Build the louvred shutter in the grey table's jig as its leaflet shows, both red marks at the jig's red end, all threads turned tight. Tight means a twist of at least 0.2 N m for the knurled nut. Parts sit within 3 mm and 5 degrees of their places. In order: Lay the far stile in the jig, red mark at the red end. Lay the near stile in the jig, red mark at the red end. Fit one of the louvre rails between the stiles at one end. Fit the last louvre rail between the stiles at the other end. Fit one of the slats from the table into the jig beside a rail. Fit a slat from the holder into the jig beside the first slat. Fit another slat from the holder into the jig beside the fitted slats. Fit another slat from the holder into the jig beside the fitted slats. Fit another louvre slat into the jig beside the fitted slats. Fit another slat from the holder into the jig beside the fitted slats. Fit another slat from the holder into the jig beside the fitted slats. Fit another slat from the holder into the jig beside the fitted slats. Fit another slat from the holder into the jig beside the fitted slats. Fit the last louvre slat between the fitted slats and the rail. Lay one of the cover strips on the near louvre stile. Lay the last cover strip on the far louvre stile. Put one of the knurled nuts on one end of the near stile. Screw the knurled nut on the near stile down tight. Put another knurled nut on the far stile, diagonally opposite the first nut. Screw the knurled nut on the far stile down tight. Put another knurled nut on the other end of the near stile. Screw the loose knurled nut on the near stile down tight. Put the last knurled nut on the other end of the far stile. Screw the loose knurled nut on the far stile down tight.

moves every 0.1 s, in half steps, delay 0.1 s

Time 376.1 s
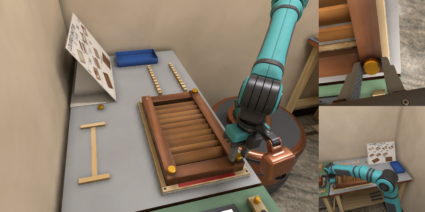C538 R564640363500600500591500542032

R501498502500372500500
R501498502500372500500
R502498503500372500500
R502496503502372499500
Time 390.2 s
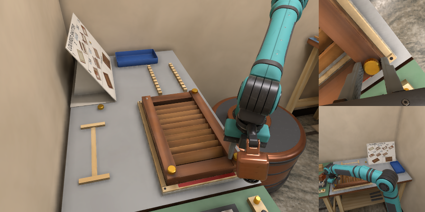C538 R564641363500600500597500477025

hold
hold
R502496503500522500500
R502496503500564500500
R502496503500604500500
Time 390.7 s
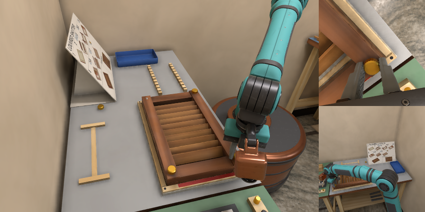C538 R564641363500600500595500469025

R502496503500624500500
R502496503500630500500
R501496502500630500500
R501496502500630500500
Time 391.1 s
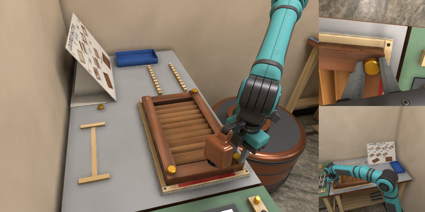C538 R564641363500600500545500411025

R501496502500628500500
R501496502500628500500
R502496503500628500500
R502496503500628500500
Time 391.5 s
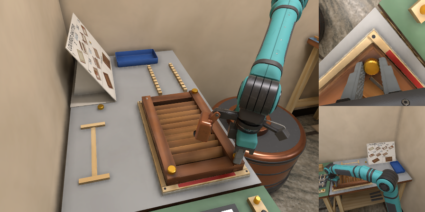C538 R564641363500600499464500407025

R502496503502628499500
R501496502502610499500
R502496503502566499500
hold
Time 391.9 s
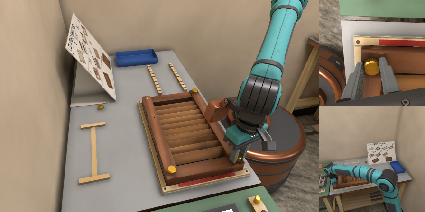C538 R564641362500600500410500457025

R502498503
hold
hold
R502498503502538499500
R502498503502574499500
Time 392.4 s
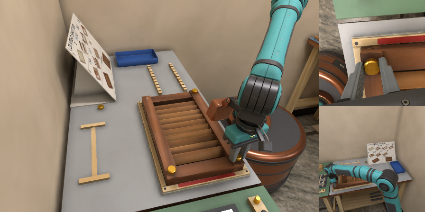C538 R564641362500600500408500462025

R502498503500598500500
R501498502499594503500
R501498502500564500500
hold
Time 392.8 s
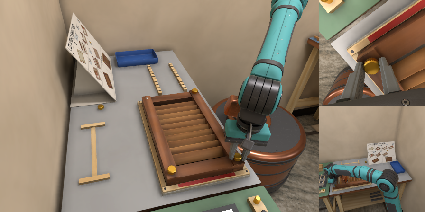C538 R564641363500600500402500518025

R501498502500510500500
hold
hold
R501496502500502500510
